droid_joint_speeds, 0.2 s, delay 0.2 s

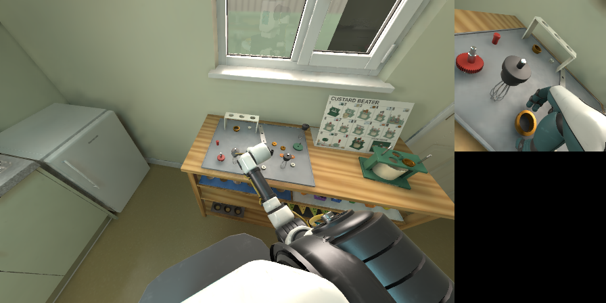R joints 6 16 98 -2 -71 29, 472 -362 883, 0 0 -100, 90 -45 0, 57, tips 15 11 124, 24 83 125, 7 83 125, -10 40 66, -22 39 60. Torso joints 441. Base. Head -25 48. Camera 63 -38 1542, 61 -28 -74, -42 -91 0

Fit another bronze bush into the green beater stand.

[0.00, 0.00, 0.00, 0.00, 0.00, 0.00, 0.52, 0.000, 0.032, 0.000, 0.000, -0.031, 0.000, 0.000, -0.026, 0.000, 0.000, 0.000, 0.000, 0.000, 0.000, 0.000, 0.000, 0.000, 0.000, 0.00, 0.00, 0.00]
